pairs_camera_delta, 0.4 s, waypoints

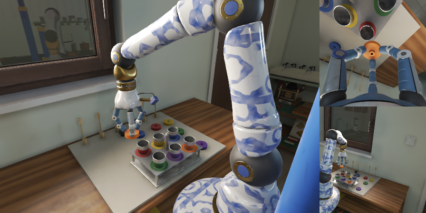R -101 79 681, 3 92 40, -71 30 -64, 35, tips 0 -26 145, 22 13 145, -22 12 145. Base. Camera 522, 0 -91 -42

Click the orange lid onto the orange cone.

position x=+85 y=-18 z=+12 rotation rx=-2.4 ry=+16.7 rz=+2.4 grip=-15 thumb thumb_x=+0 thumb_y=+4 thumb_z=-1 index index_x=-6 index_y=-3 index_z=-2 middle middle_x=+6 middle_y=-3 middle_z=-2
